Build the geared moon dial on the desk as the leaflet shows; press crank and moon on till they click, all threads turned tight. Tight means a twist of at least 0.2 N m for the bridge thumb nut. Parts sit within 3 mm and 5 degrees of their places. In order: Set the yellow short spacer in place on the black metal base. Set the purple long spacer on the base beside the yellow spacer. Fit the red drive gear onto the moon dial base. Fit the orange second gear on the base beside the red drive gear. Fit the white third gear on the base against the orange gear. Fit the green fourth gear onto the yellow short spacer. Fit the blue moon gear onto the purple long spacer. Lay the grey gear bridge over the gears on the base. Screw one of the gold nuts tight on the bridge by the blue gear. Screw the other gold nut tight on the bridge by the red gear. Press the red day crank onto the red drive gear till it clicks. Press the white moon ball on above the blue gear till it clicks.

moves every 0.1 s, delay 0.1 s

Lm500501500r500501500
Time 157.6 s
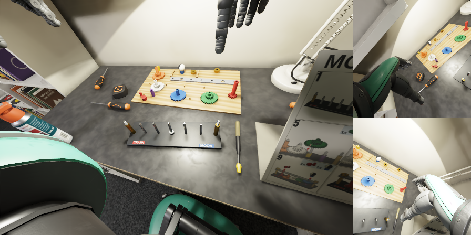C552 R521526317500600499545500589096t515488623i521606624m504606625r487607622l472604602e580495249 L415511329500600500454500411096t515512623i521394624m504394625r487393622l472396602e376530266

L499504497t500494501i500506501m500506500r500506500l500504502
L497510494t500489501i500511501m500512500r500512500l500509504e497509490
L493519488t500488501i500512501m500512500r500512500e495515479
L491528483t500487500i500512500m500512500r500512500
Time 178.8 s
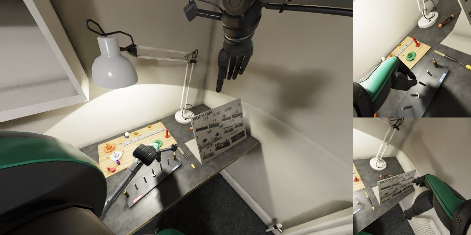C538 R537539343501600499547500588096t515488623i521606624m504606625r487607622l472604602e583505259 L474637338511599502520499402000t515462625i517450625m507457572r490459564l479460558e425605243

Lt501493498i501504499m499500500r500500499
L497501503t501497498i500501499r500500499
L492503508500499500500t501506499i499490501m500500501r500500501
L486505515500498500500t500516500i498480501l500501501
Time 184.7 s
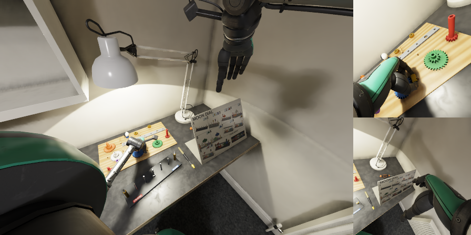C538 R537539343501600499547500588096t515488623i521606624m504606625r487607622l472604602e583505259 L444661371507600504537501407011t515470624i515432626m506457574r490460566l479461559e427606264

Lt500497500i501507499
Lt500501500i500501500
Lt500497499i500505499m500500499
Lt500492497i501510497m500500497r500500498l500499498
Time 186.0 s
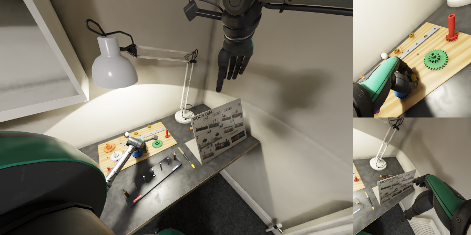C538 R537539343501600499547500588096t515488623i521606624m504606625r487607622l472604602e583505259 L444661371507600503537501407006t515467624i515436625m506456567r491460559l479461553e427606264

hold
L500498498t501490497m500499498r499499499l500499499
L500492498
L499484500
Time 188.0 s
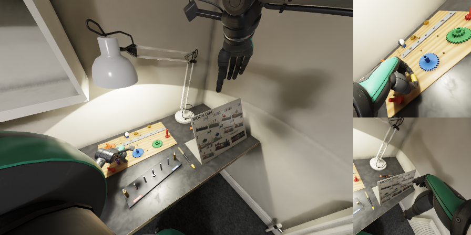C538 R537539343501600499547500588096t515488623i521606624m504606625r487607622l472604602e583505259 L421657352508600503533500406006t515467624i515437625m507455563r490457556l478458551e412598243

hold
hold
L500502499501500500500
L501505498502500501500
L501506497502499501500
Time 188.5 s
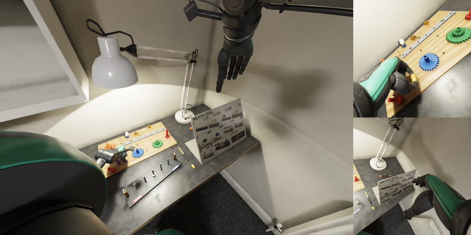C538 R537539343501600499547500588096t515488623i521606624m504606625r487607622l472604602e583505259 L421658351508600503533501406006t515467624i515437625m507455563r490457556l478458551e413598243

L501505498502499501500
hold
L500501500501500500500
hold
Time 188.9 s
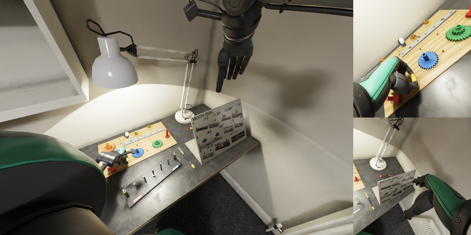C538 R537539343501600499547500588096t515488623i521606624m504606625r487607622l472604602e583505259 L421660351506600506534503406006t515467624i515437625m507455563r490457556l478458551e414599241

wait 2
L500501499
L500503499
L500504499
L500504500
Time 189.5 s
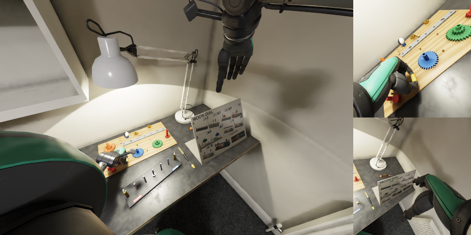C538 R537539343501600499547500588096t515488623i521606624m504606625r487607622l472604602e583505259 L421660351506600506534503406006t515467624i515437625m507455563r490457556l478458551e415599241

L501504500
L501504500
L500504500
L500500500
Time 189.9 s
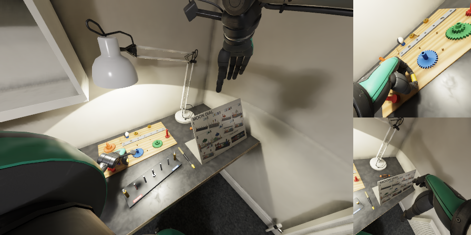C538 R537539343501600499547500588096t515488623i521606624m504606625r487607622l472604602e583505259 L421662351506600506534504406006t515467624i515437625m507455563r490457556l478458551e415600241

hold
hold
hold
hold
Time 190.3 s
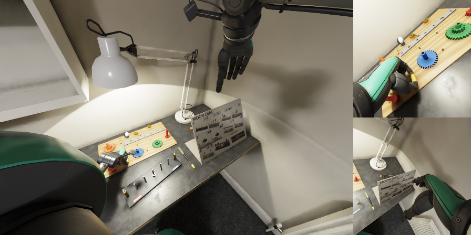C538 R537539343501600499547500588096t515488623i521606624m504606625r487607622l472604602e583505259 L422662351507600506534503406006t515467623i515437625m507455563r490457556l478458551e415600241

hold
Lt501494499i501506499
Lt500499500i500501500
Lt500501500i500499500
Lt500502500i500499500
Lt500503500i500499500
Lt500503500i500498500
Lt500509500i500493499m500501504r500502502l500501501
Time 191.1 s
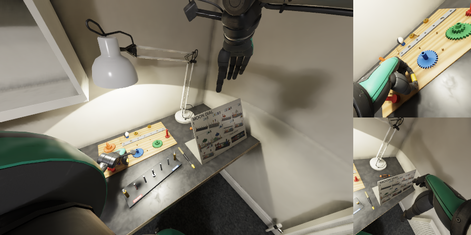C538 R537539343501600499547500588096t515488623i521606624m504606625r487607622l472604602e583505259 L421662351507600506534503406009t515468624i515434625m507455563r490457556l478458551e415600241

Lt500511501i500493500m500500506r500502506l501502505
Lt500511501i500496500m500500506r500500505l500502504
Lt500509501m500500506r500501503l500500504
Lt500507500m500501505r500500502l500501504
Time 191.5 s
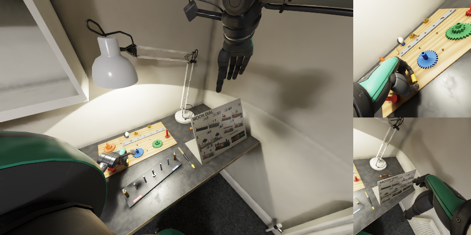C538 R537539343501600499547500588096t515488623i521606624m504606625r487607622l472604602e583505259 L421662351506600506534504406021t515477624i515428625m507456568r490459561l478460554e415600241

Lr500500502l501501504
L500499500t500504500m500500502r500500502
L500495500t500502501r500500502
L499491500t500499501r500500502l500500501
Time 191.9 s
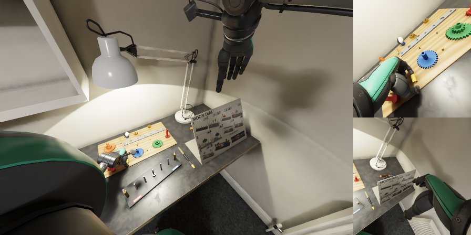C538 R537539343501600499547500588096t515488623i521606624m504606625r487607622l472604602e583505259 L421661351507600506534503406026t515483624i515428625m507457573r490459563l479461559e415600241

L499487499t500496500r500500502
L499485499t500495500
L499484499
L499487499
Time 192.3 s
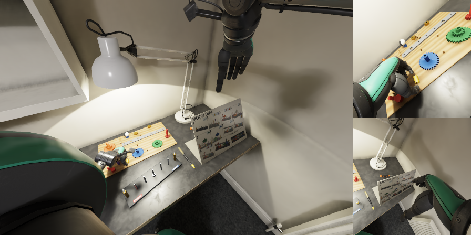C538 R537539343501600499547500588096t515488623i521606624m504606625r487607622l472604602e583505259 L421657351506600506534504406024t515481624i515428625m507456574r490459566l478461560e414599240

hold
hold
hold
L500497500500502501500t500496500i500504500
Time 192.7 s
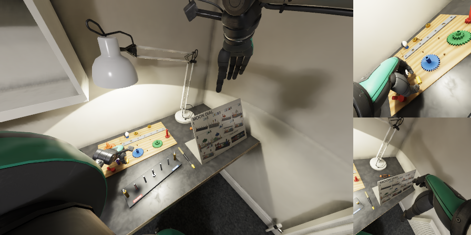C538 R537539343501600499547500588096t515488623i521606624m504606625r487607622l472604602e583505259 L421654350506600506533504406022t515479625i515428625m507456574r490459566l478461560e413598240

L500494500499505503500t500496499i500503500
L500492500498508505500t500498500i500501500
L501492500498512507500t500499500i500501500
L502492500498515509500t500494499i500506499m500500499r500500499l500500499
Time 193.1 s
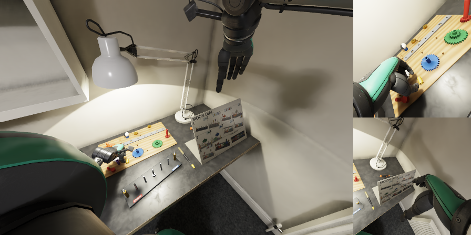C538 R537539343501600499547500588096t515488623i521606624m504606625r487607622l472604602e583505259 L421651350502600504526503403017t515476624i515430625m507456574r490459566l478461560e410596240

L502492500498516510500t500499500i500501500m499500500r500501500l501500500
L502493499498517510500t500495499i500505499m500500499r500500499l501500499
L502493498499517510500t500502501i500498501m500500501r500500501l500500501
L502494497500517511500
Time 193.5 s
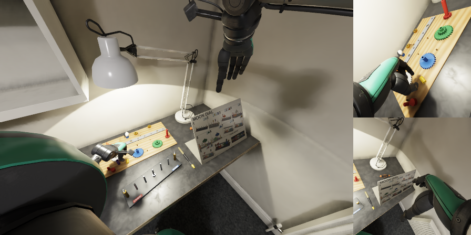C538 R537539343501600499547500588096t515488623i521606624m504606625r487607622l472604602e583505259 L421648350488599503502503400011t515472624i516434625m506456573r490460565l479461559e403591243

L502495496501516511500
L503497495501515510500
L503499494501514509500
L503500495502514509500
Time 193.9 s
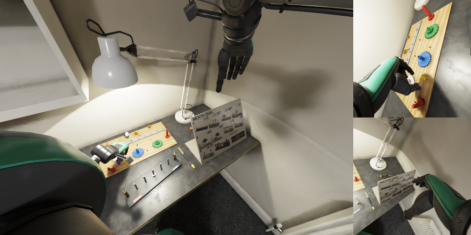C538 R537539343501600499547500588096t515488623i521606624m504606625r487607622l472604602e583505259 L422647349476597507482502402015t515474625i516431626m506457574r490460566l478461560e398586243

L502501494503515510500
L502502493504516511500
L503502492504516511500
L503502493505516510500
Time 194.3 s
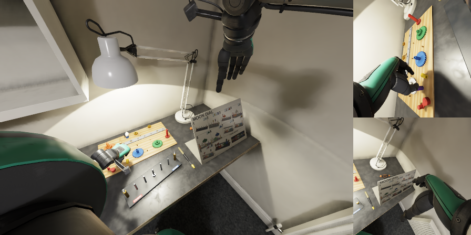C538 R537539343501600499547500588096t515488623i521606624m504606625r487607622l472604602e583505259 L422647346464592517461502408015t515474625i516431626m506457574r490460566l478461560e394581242

L503502493505515509500
L502504493505515509500
L502504494506515509500
L501505494507515508500
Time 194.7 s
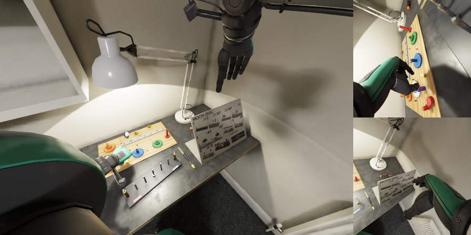C538 R537539343501600499547500588096t515488623i521606624m504606625r487607622l472604602e583505259 L423648344457583534439501421015t515474625i516431626m506457574r490460566l478461560e392578239

L501505494507515508500
L501506495507516508500
L501507496508516507500
L500508497508516506500
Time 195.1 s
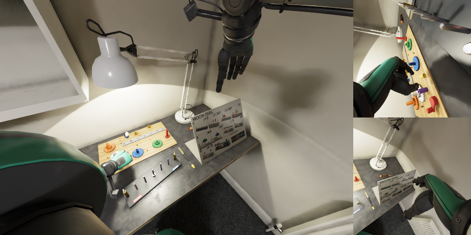C538 R537539343501600499547500588096t515488623i521606624m504606625r487607622l472604602e583505259 L424650343457574552423500436015t515474625i516431626m506457574r490460566l478461560e392576235

L499508497508517506500
L499508497509517506500
L499508497509516505500
L499508498507513503500
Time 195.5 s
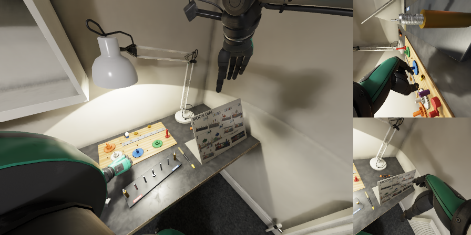C538 R537539343501600499547500588096t515488623i521606624m504606625r487607622l472604602e583505259 L424653342466563570410500456015t515474625i516431626m506457574r490460566l478461560e394576232

L499508499505510502500
L500507500503505501500
L500506500
hold
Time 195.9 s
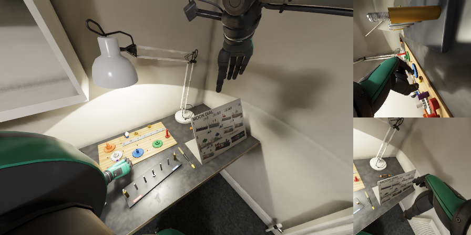C538 R537539343501600499547500588096t515488623i521606624m504606625r487607622l472604602e583505259 L424656342473557577406500467015t515474625i516431626m506457574r490460566l478461560e396579231

L500501500500500500500
hold
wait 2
L501503503
L501506505
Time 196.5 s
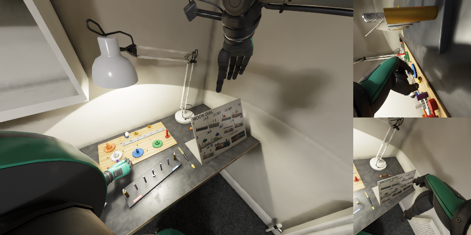C538 R537539343501600499547500588096t515488623i521606624m504606625r487607622l472604602e583505259 L424657342473557577406500467015t515474625i516431626m506457574r490460566l478461560e397579231

L501508508
L499508509
L498507509
L498506507
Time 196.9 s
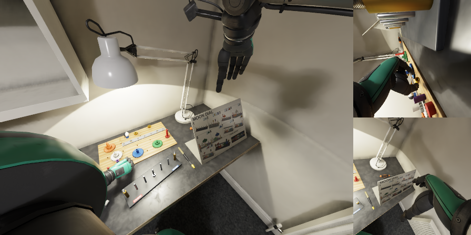C538 R537539343501600499547500588096t515488623i521606624m504606625r487607622l472604602e583505259 L424660346473557577406500467015t515474625i516431626m506457574r490460566l478461560e397582234

L499503504
hold
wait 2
L500500501
L500501502500501500500
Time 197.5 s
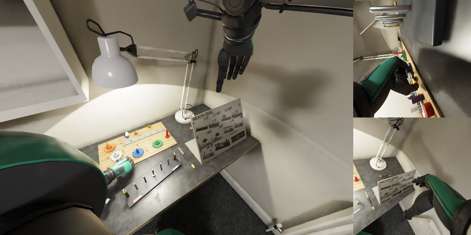C538 R537539343501600499547500588096t515488623i521606624m504606625r487607622l472604602e583505259 L424661347473557577406500467015t515474625i516431626m506457574r490460566l478461560e398583236

L500502503
L499503503
L499503503
L500504501
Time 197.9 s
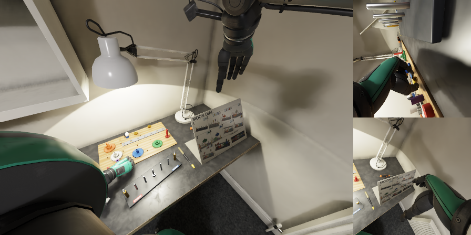C538 R537539343501600499547500588096t515488623i521606624m504606625r487607622l472604602e583505259 L424662348474557578405500468015t515474625i516431626m506457574r490460566l478461560e398584237

L500503500
L500499500
Lt501500499
hold
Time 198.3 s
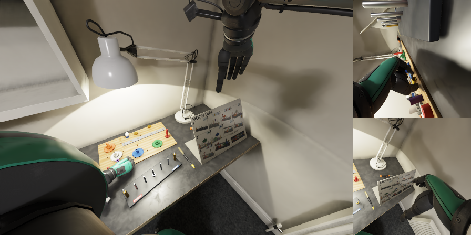C538 R537539343501600499547500588096t515488623i521606624m504606625r487607622l472604602e583505259 L423663349473557578405500468015t515474625i515431626m506457574r490460566l478461560e398584238

hold
hold
hold
L500502499
L500503500t500499501i500504500
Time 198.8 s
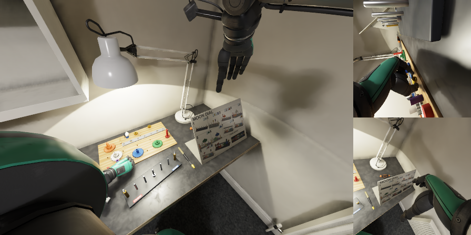C538 R537539343501600499547500588096t515488623i521606624m504606625r487607622l472604602e583505259 L424662349473557578405500468015t515474624i516431626m506457574r490460566l478461560e398584238

Lt500497501i500506500
L499502500499500500500t500496501i500506500
Lt501494500i501508500
Lt501493499i501508499
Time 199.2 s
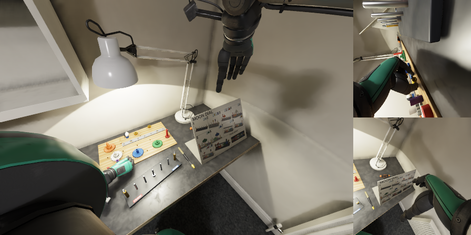C538 R537539343501600499547500588096t515488623i521606624m504606625r487607622l472604602e583505259 L424663349474557578405500468011t514472625i515435626m506457574r490460566l478461560e398585238

Lt501493499i501509499
Li501510499
Lt500496500
L498503499t500498499i501508497l501500499
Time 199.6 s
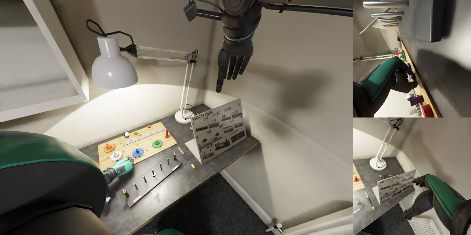C538 R537539343501600499547500588096t515488623i521606624m504606625r487607622l472604602e583505259 L424663349474557578405500468003t515466624i515439627m506456574r490460566l478461560e398584238

Lt501492497i502512495m500500498r500500498l501500498
Lt502488496i503516494m500500497r500500497l501500497
Lt502487496m500500497
Lm500500497r500500497l501500497
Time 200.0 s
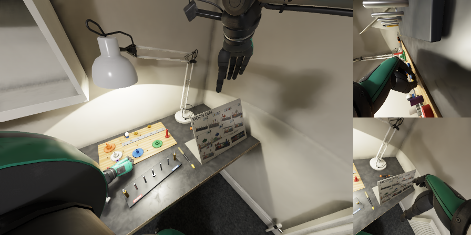C538 R537539343501600499547500588096t515488623i521606624m504606625r487607622l472604602e583505259 L424663349474557578405501468002t515466624i516441626m506456572r490460564l479461558e398584238

Lm500500497r500500497
Lm500500497l500500497
Lm500500497r500500497
hold
Lm500500497r499499497l500499498
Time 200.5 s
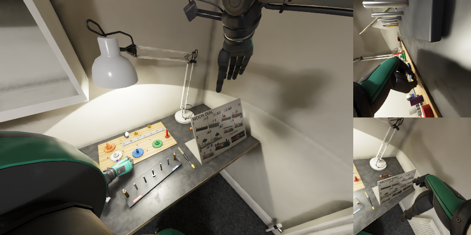C538 R537539343501600499547500588096t515488623i521606624m504606625r487607622l472604602e583505259 L424663349474557578405500468002t515465624i515440626m507456568r491460560l479461554e398584238

hold
Lm500500497
Lm500500497r500499498l500499499
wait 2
L498498499m500499499r500498499l500499499
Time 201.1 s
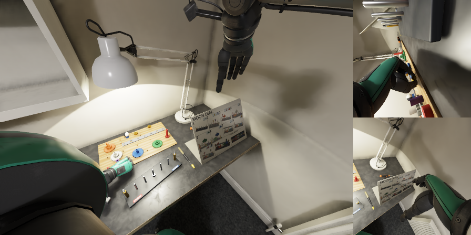C538 R537539343501600499547500588096t515488623i521606624m504606625r487607622l472604602e583505259 L424663349474557578405500468002t515465624i515440626m507456563r490458556l478459552e398584238

L498492499
L499485501499499500500
L500482501498498499500t501492498i501510497
L502481503496494498500t501496499i501507498m500500501r500500501l501500501
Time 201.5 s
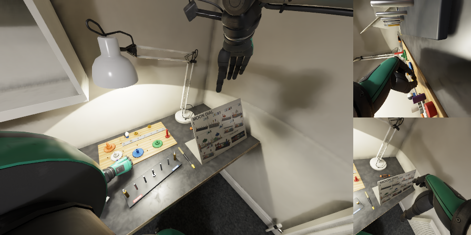C538 R537539343501600499547500588096t515488623i521606624m504606625r487607622l472604602e583505259 L423660348473558577405500467002t515466624i516441626m507455562r490457556l478458551e396582238

L502482504493489497500t501495499m500501502r500501502
L502483506491486496500t501494498i501507498m500501503l501501502
L503484507490485495500
L504486508490485494500
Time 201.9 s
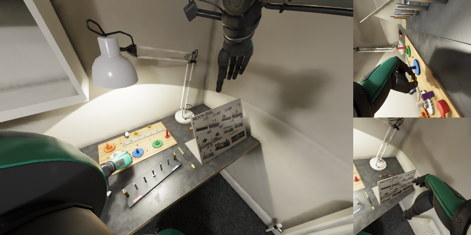C538 R537539343501600499547500588096t515488623i521606624m504606625r487607622l472604602e583505259 L424653350466566568411500455003t515467624i516441626m507456564r490458557l479459552e390575241

L505487509490485494500
L505489510490486493500
L505490511490486492500
L505492512491486491500
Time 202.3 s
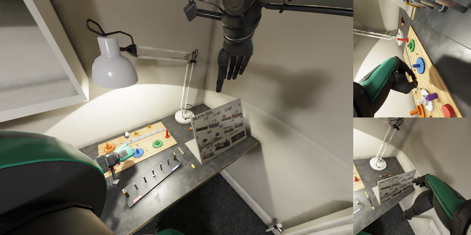C538 R537539343501600499547500588096t515488623i521606624m504606625r487607622l472604602e583505259 L425648352461578549422500437003t515467624i516441626m507456565r490458558l479459553e386571250

L506494513491486491500
L505496513491486491500
L505497514491486490500
L505498514492487489500
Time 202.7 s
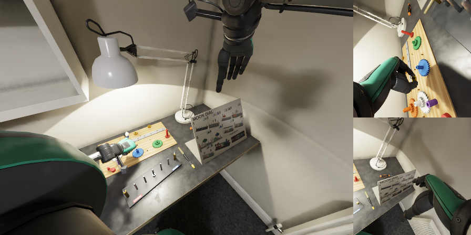C538 R537539343501600499547500588096t515488623i521606624m504606625r487607622l472604602e583505259 L428646357463588530436500423003t515467624i516441626m507456565r490458558l479459553e386570259

L505499513493487488500
L505499513493488487500
L505500513493488486500
L505500514493489486500
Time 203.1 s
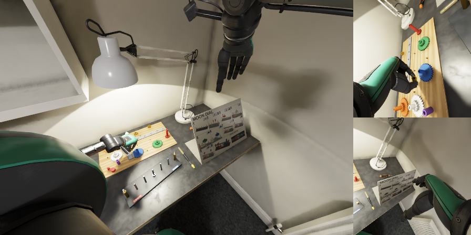C538 R537539343501600499547500588096t515488623i521606624m504606625r487607622l472604602e583505259 L430646362475596514452500413003t515467624i516441626m507456565r490458558l479459553e387570267

L504500514494489486500
L504500514495489486500e503500512
L504501513495489485500
L504500513496490484500
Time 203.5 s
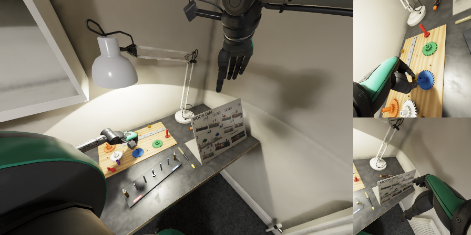C538 R537539343501600499547500588096t515488623i521606624m504606625r487607622l472604602e583505259 L432646366491599503464500407003t515467624i516441626m507456565r490458558l479459553e388571272

L504501514496490484500
L504501514497490485500
L504501514497490484500
L503503514498491484500
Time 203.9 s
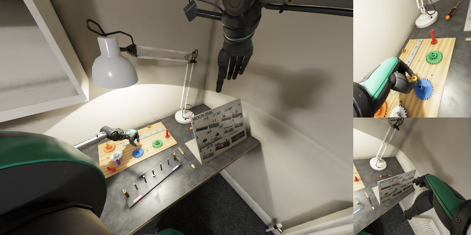C538 R537539343501600499547500588096t515488623i521606624m504606625r487607622l472604602e583505259 L435647372515599497480500402003t515467624i516441626m507456565r490458558l479459553e390573276

L501504515498491484500
L500505516499490484500
L500507516499489484500
L500509517500490485500
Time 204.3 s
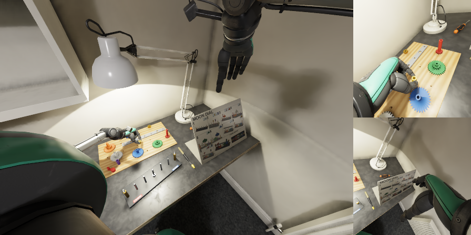C538 R537539343501600499547500588096t515488623i521606624m504606625r487607622l472604602e583505259 L436648378536593497492500400003t515467624i516441626m507456565r490458558l479459553e394578278

L500510517501491486500
L500513515501493490500
L501516512501496494500i501506498r500500501
L501513507m500500501
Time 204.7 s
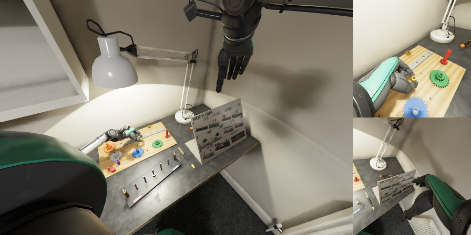C538 R537539343501600499547500588096t515488623i521606624m504606625r487607622l472604602e583505259 L437652386556583503506500400003t515467624i516441626m507456565r490458558l479459553e402586280

L501508502500499500500t501493498i501507498
Li501506498
hold
hold
